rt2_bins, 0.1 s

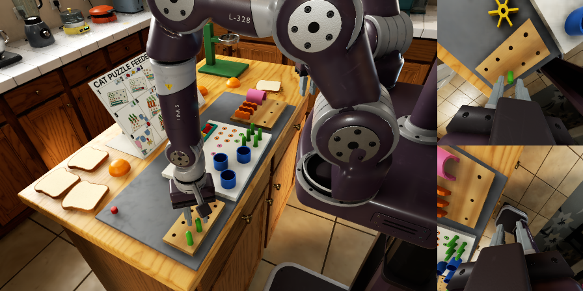R 240 -374 134, -1 0 -100, -78 -63 1, 27. L 332 240 78, 1 0 -100, -77 -64 0, 27. Base. Camera 56 564 640, 41 -66 -63, -87 -48 -6

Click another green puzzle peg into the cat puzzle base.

0 128 128 128 128 128 128 182 128 128 126 128 128 128 182 128 128 128
